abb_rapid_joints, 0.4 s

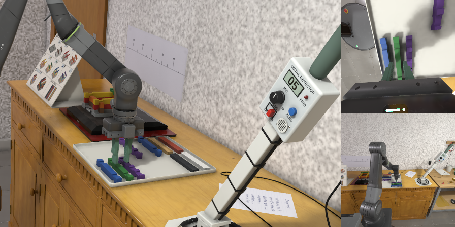R joints 14 36 93 0 51 -105, 492 -177 50, -1 0 -100, 100 2 -1, 26. Torso joints 443. Base. Camera -39 -1327 559, 49 83 -27, 87 -48 10
MoveAbsJ [14.1,36.3,92.8,-0.4,51.1,-105.2], vmax, fine, tool0;
g_MoveTo 26.2;
Set_torso [443.5];
Set_base [0.0,0.0,0.0];

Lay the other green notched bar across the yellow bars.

MoveAbsJ [14.2,38.9,94.0,-0.3,47.0,-105.3], vmax, fine, tool0;
Set_base [0.1,0.1,0.0];
